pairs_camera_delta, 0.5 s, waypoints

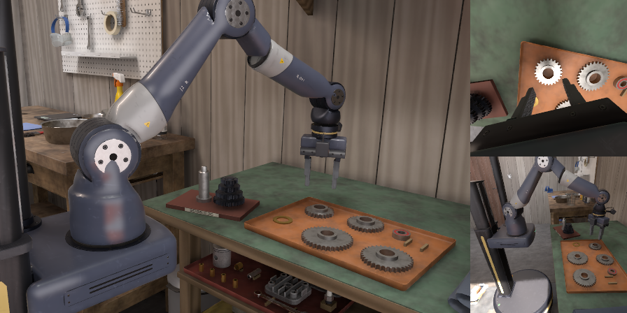R 221 67 1119, -3 97 23, 96 9 -25, 57. Base. Camera 422, 2 -97 -24

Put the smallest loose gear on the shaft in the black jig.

position x=+2 y=+62 z=+23 rotation rx=+0.4 ry=-0.7 rz=-0.4 | base forward=+0 left=+0 turn_left=+0.0
